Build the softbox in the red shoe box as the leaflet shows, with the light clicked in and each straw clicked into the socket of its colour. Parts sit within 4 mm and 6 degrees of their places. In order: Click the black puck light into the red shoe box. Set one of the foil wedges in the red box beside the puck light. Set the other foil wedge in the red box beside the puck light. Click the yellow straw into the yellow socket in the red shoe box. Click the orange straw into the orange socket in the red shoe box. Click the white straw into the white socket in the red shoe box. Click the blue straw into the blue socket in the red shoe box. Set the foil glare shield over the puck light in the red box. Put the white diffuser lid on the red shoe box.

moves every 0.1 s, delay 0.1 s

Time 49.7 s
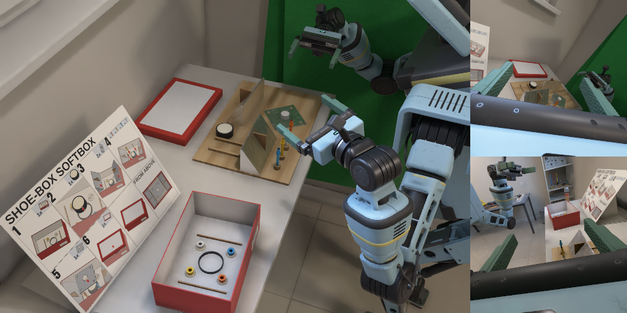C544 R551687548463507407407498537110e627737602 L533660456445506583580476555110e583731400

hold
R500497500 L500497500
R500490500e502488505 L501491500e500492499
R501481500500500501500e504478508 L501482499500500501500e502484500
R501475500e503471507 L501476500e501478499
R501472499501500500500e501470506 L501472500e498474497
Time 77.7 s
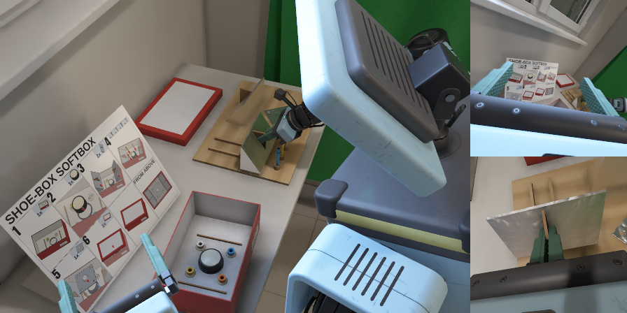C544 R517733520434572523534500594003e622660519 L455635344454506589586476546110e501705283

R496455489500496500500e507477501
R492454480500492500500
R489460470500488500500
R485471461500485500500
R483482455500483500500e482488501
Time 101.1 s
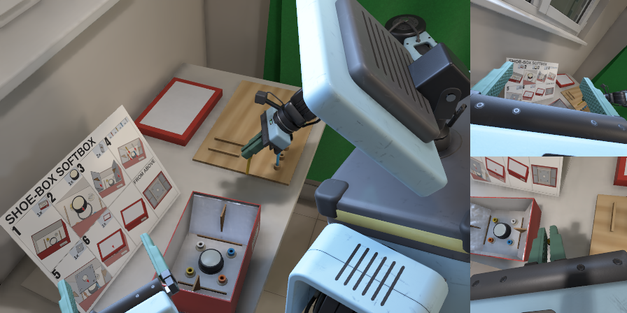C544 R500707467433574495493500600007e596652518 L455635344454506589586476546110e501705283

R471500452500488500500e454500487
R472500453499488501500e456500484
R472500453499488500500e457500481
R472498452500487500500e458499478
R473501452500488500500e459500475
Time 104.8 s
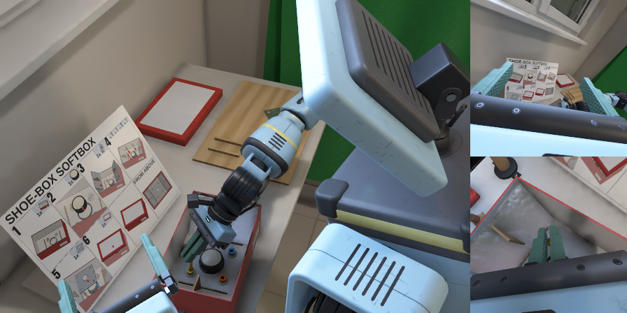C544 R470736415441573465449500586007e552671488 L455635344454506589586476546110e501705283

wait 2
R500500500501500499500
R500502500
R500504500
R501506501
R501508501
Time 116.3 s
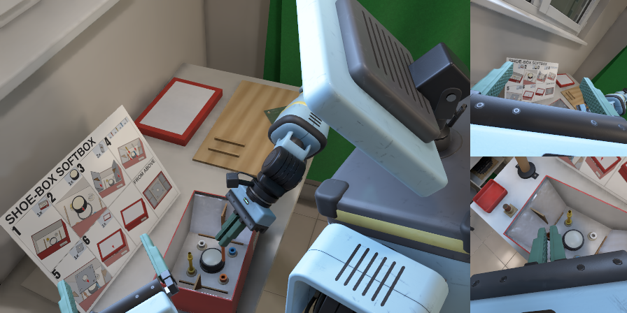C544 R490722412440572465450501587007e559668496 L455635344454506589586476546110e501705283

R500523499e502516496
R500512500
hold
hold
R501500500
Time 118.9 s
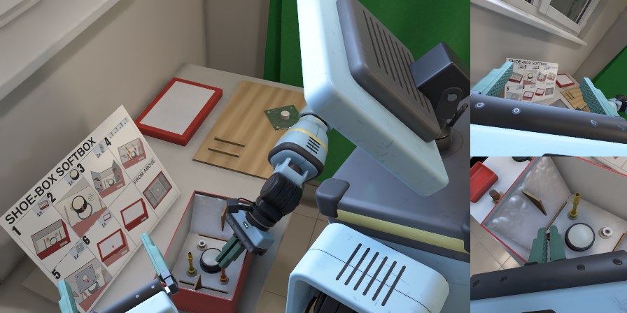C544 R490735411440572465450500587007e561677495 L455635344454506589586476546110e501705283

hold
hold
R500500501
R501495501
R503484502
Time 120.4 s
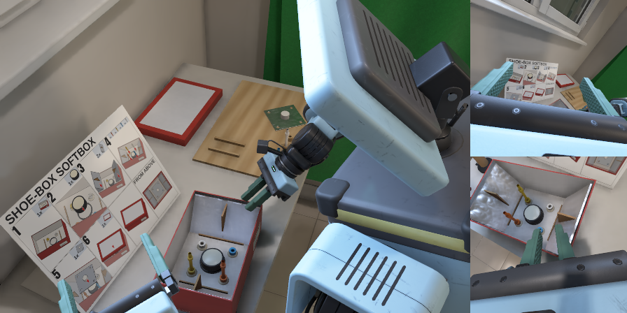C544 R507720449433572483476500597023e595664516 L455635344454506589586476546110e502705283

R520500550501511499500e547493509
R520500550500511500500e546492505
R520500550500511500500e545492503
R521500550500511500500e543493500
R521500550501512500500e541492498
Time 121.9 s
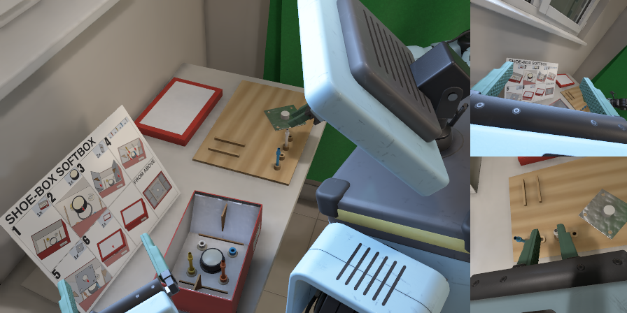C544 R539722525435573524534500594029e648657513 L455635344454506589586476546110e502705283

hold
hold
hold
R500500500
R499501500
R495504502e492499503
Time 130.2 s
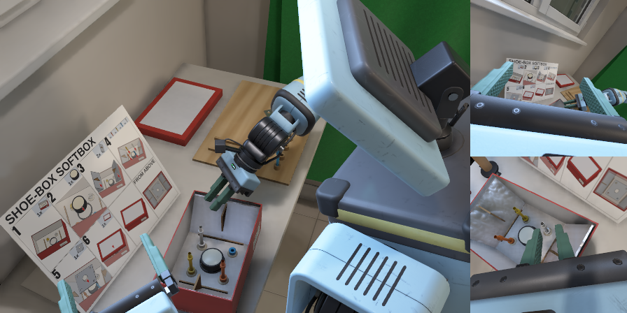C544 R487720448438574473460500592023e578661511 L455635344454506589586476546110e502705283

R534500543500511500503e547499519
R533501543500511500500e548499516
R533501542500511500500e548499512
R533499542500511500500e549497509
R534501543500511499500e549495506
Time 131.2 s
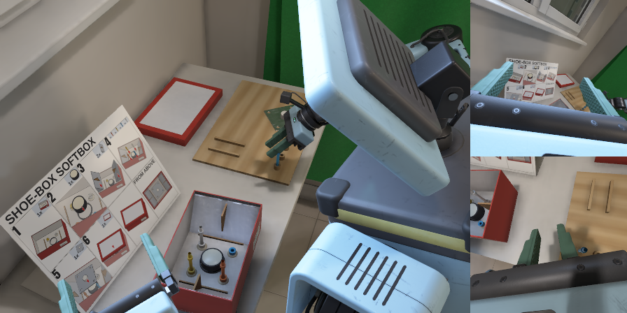C544 R524720495433574500500500600029e631658518 L455635344454506589586476546110e502705283

R527503535500509500500
R518508523500506500500
R508515510
R501513503
R499506500
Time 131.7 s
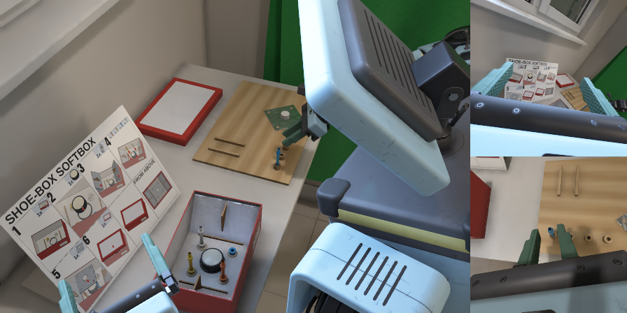C544 R532725505433574506509500600029e640657515 L455635344454506589586476546110e502705283

R500501500
hold
hold
R496503500500501500500
R489507501500501500493
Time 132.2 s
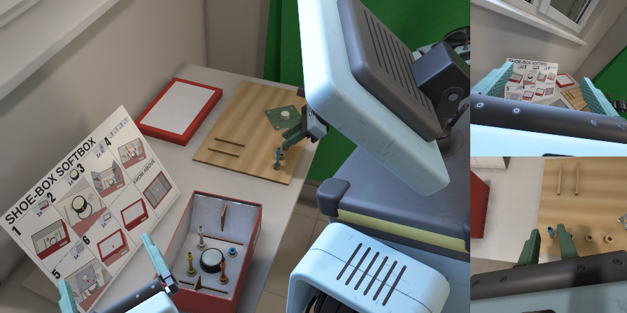C544 R532726506433574506509500600029e639658516 L455635344454506589586476546110e502705283

R487512501
R490515501
R495515500
R498511500
R500507500499500501500
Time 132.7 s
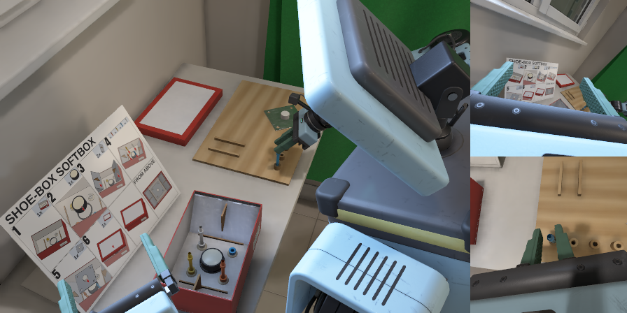C544 R527733506434574507509499600022e633661517 L455635344454506589586476546110e502705283

R500504500
hold
hold
R500500500501500500479
hold
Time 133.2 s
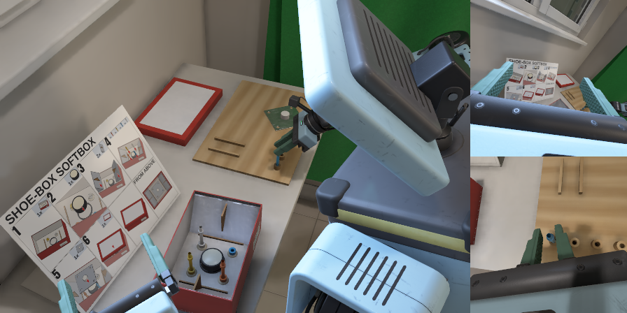C544 R527734506433574506509500600015e633662517 L455635344454506589586476546110e502705283

hold
hold
hold
hold
R500488500
R500474500
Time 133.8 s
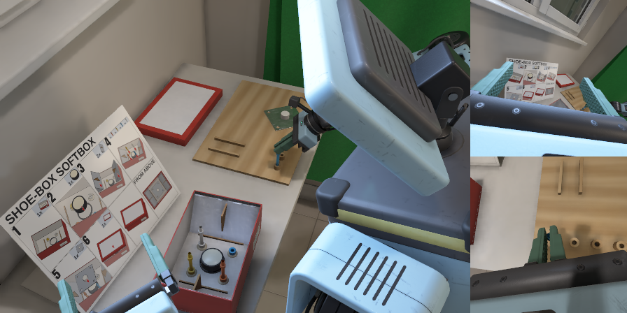C544 R527732506433574507510500600007e634661517 L455635344454506589586476546110e502705283

R498461496e505484500
R496454489500498500500e503483500
R491455478500495499500e496485502
R486463468499492499500e485488504
R481475458499490500500e475491506
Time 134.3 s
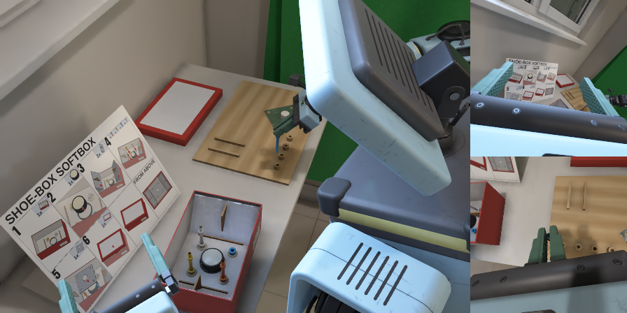C544 R523710497433574502503500600007e633653517 L455635344454506589586476546110e502705283

R479485452500489500500
R478494449500488500500
R477498448500488500500
R478500447500488500500e453501500
R478500448500488500500e452500497
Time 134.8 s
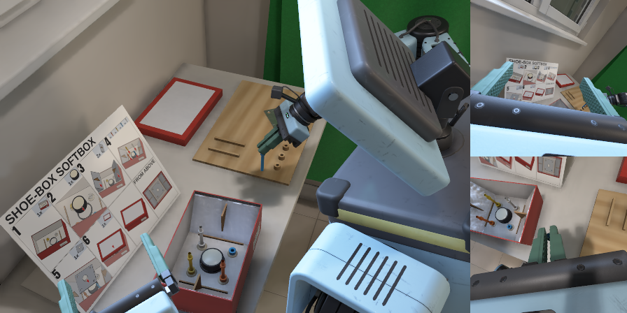C544 R511706469434574487481500598007e610653519 L455635344454506589586476546110e502705283

R478499449499488500500e452501494
R479501448499488500500e452502491
R479504449500488501500e452504487
R479509451500488501500e454508484
R482521458499490500500e461515484
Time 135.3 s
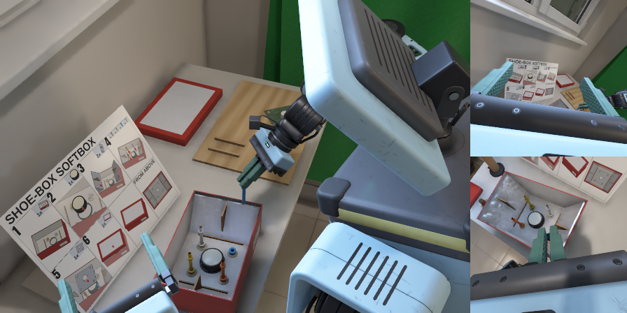C544 R500708441439574472459500591007e584655513 L455635344454506589586476546110e502705283

R487530467499492500500
R492536479500495500500
R495539488500497500500
R498534495e496522494
R500524499e499514497
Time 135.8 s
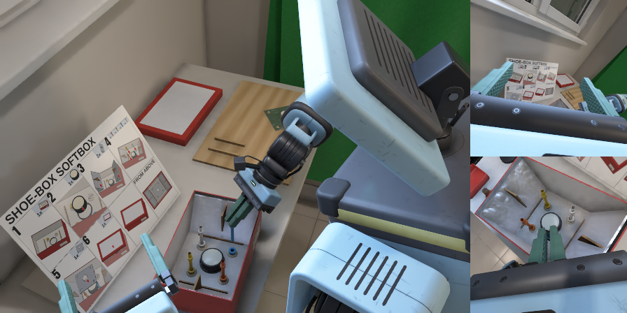C544 R495726430442574466451501587007e574668507 L455635344454506589586476546110e502705283

R501513500
hold
hold
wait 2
R500501500
R500502499501500501500
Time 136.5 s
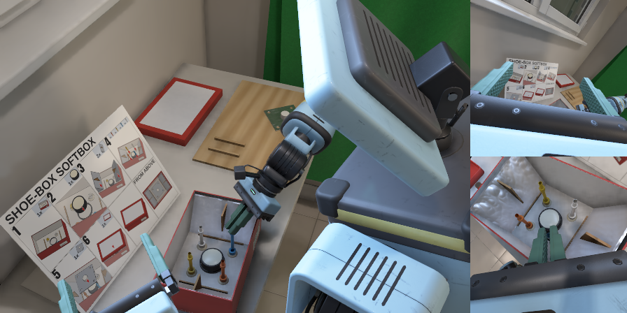C544 R495730430442574467451501587007e574670507 L455635344454506589586476546110e502705283

R500504499
R500505500
R500505500
R500505500
R500506500
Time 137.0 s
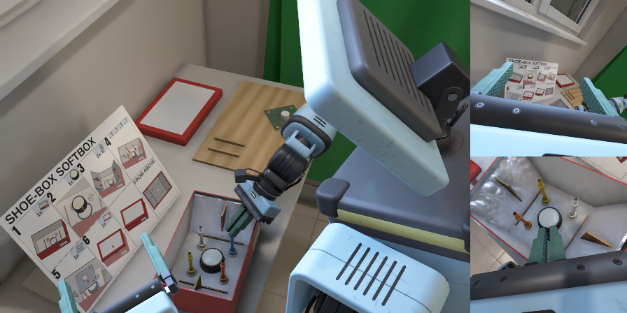C544 R495732430441574467451500587007e574672506 L455635344454506589586476546110e502705283

R500506500
R500506500
R500506500
R500506500
R500506500
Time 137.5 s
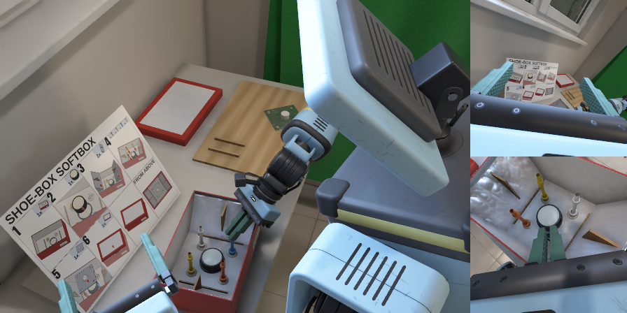C544 R495735430441574467451500587007e575674506 L455635344454506589586476546110e502705283

R500508501
R500511501
R500500501
hold
hold
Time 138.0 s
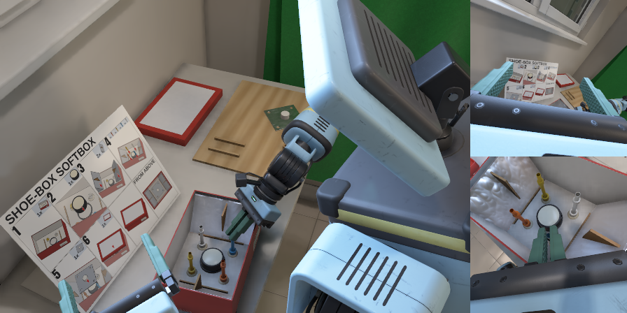C544 R495735430441574467451500587007e575675506 L455635344454506589586476546110e502705283

hold
hold
hold
R500500500500500500516
hold
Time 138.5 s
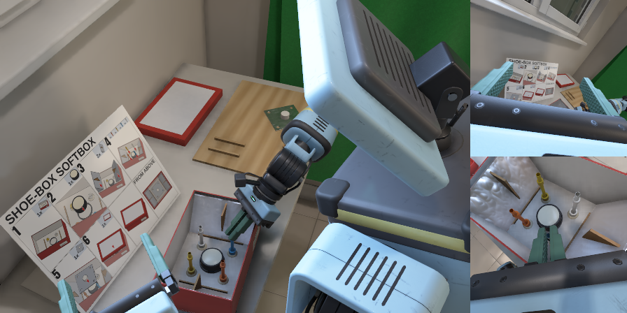C544 R495735430441574467451500587015e575675506 L455635344454506589586476546110e502705283

hold
hold
R501493501
R502482502
R505472508500501500500e506479509
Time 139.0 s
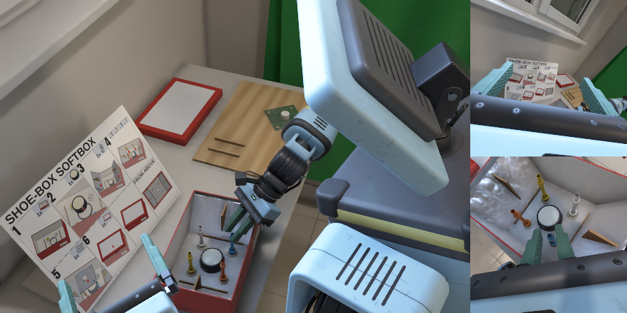C544 R496731431441574467451500587023e575673507 L455635344454506589586476546110e502705283

R510466519500504500500e515474514
R514470532500507500503e527477518
R516482543500509500500e538485518
R516492550500510501506e544491516
R517497552500510501500e546494514
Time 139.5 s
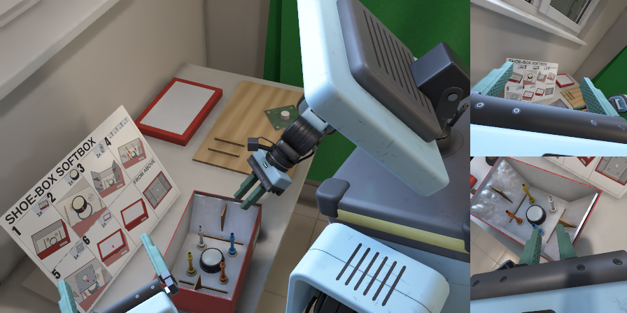C544 R503719449437573475463500593029e592662516 L455635344454506589586476546110e502705283

R517501551500511500503e545496511
R516500552500511501500e544495507
R517499552500511501500e543493504
R518501552500511500500e541494502
R517500552500511501505e538494500
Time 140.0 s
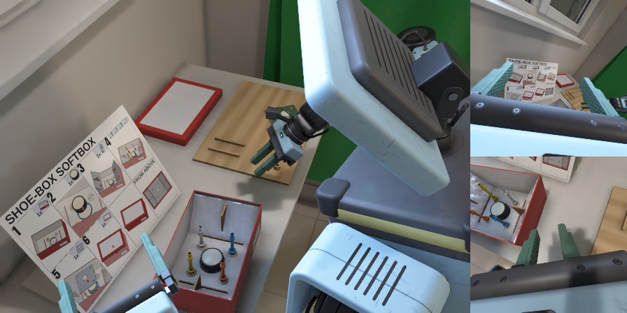C544 R513719478432573489483500599032e616659519 L455635344454506589586476546110e502705283

R517500553500511501500e535494498
R517500552500511501500e533495497
R517499553501511501500e531494496
R518501553501511500505
R518500552500512500500
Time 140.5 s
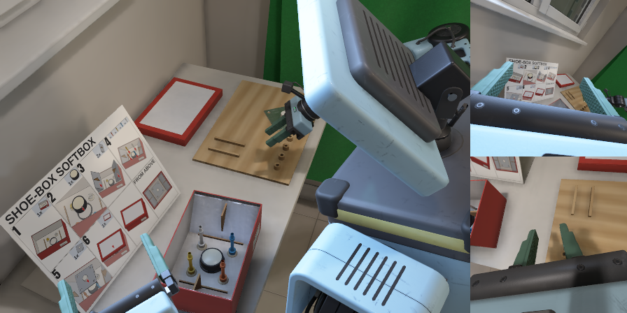C544 R522718507430571504504499600042e633656517 L455635344454506589586476546110e502705283

R518501552500512501503
R517500552500511501500
R518500553500511501500
R518499553500511501500
R518500552500511500505
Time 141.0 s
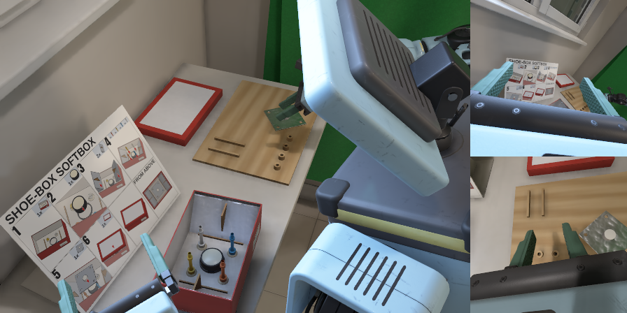C544 R532719535431570518525500597045e643656515 L455635344454506589586476546110e502705283

R518501552500511500500e503497499
R517509549500511501500e500498500
R515518544501510501500
R512529533500507500500
R508535521500504500500
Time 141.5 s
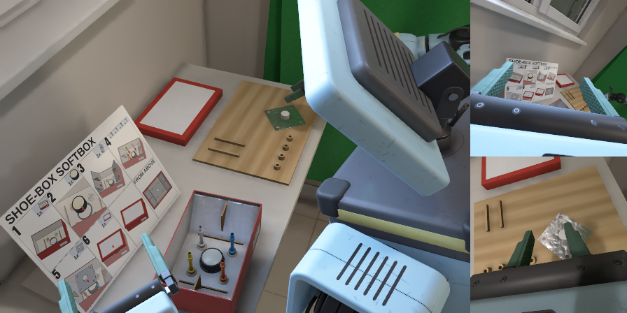C544 R541726560435570530542500591050e641657515 L455635344454506589586476546110e502705283

R504535511501503500503
R501528504
R500518501500500500500
hold
hold
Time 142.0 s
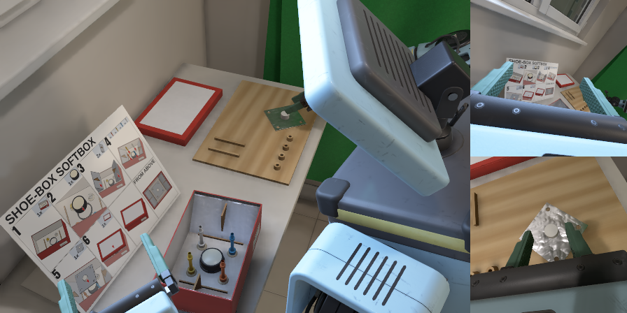C544 R542738563436570532544500590053e637661516 L455635344454506589586476546110e502705283

R500500499
hold
hold
hold
R494506504
R488512507500500501490
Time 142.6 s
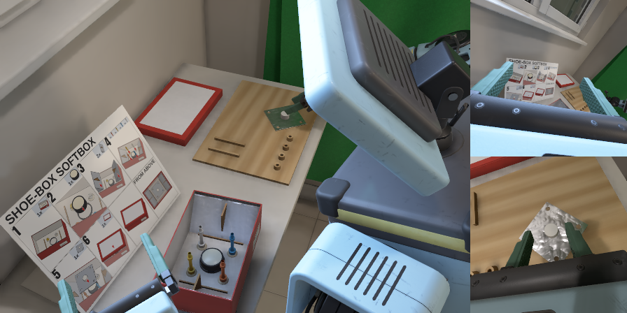C544 R542739563436570532544500590053e635661516 L455635344454506589586476546110e502705283

R488518507
R492520505e482506503
R497516502
R499509501
R501505501
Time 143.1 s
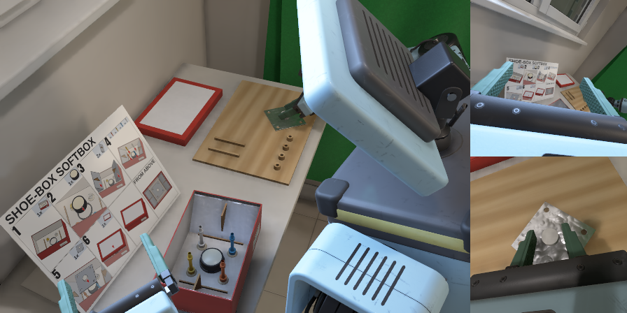C544 R537747565435569532544500590043e628665518 L455635344454506589586476546110e501705283

R500504500
hold
hold
hold
R500500500500500500460
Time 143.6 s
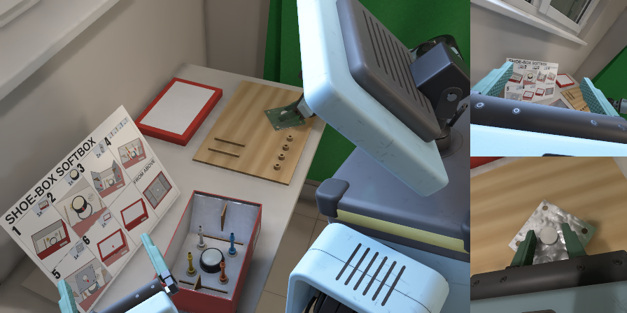C544 R537749565435569532544500590043e627665517 L455635344454506589586476546110e501705283

R500500500500500500460
R500500500500500500463
hold
hold
hold
R500488500
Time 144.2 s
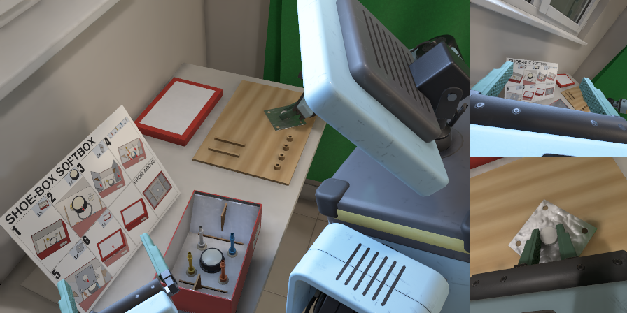C544 R537749565435569532544500590026e627665517 L455635344454506589586476546110e502705283

R500474499
R498460494500499500500
R495453487500498500500
R490453477500495500500
R486460466500493500500e511486498
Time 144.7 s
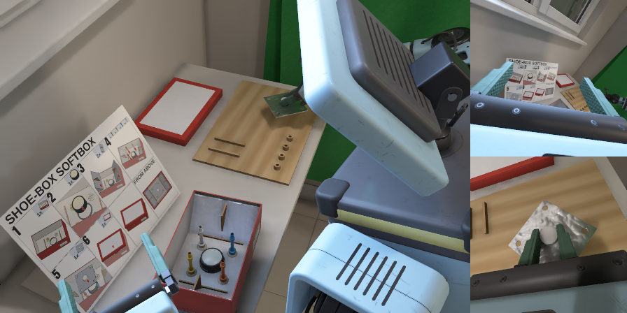C544 R535728560434569530541500591026e636658517 L455635344454506589586476546110e501705283

R483472458499492500500
R481482452499490500500
R480491448500489500500
R479496447500489500500
R479499446500489500500e486502503
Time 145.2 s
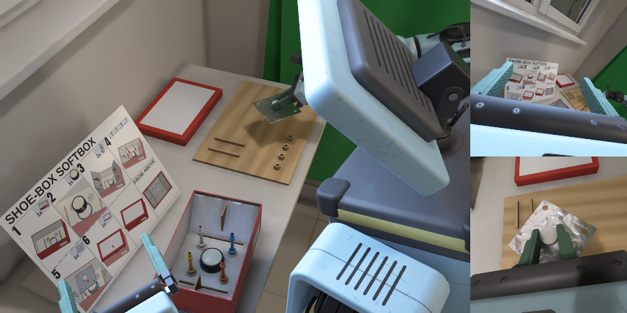C544 R525719534430569517524500597026e636656517 L455635344454506589586476546110e502705283

R479500446500489500500e483500504
R479500447500490500500e480502504
R479501446499490500500e477504504
R479500446499489500500
R479500447500489500500
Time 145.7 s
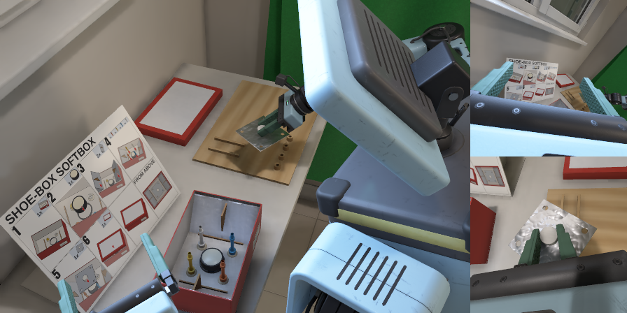C544 R513719504428569502504500600026e624658519 L455635344454506589586476546110e502705283

R479499447500489500500
R480500446500489500500e466505501
R480500447500489500500e464504499
R480500447500489500500e462505497
R480499447499490500500e460507494
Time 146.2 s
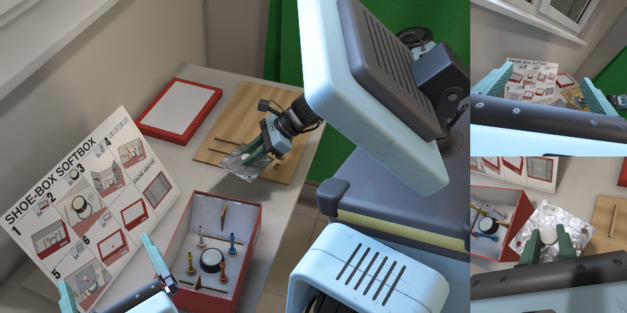C544 R502719475429569488483500599026e605661519 L455635344454506589586476546110e502705283

R481500447500490500500e459507492
R480499447500489501500e458505489
R480500447500489500500e457505486
R481500446500489500500e456505483
R481500447500490500500e457504481
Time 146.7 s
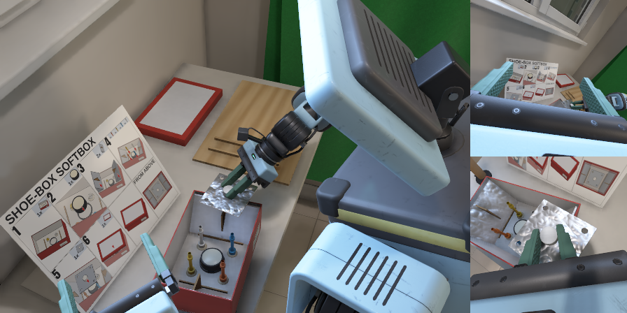C544 R491719445433569474464500593026e582664512 L455635344454506589586476546110e502705283

R482501449499490500500e459503479
R483503454499491500500e464503478
R488511466500493500500
R492518479500495501500
R497522491
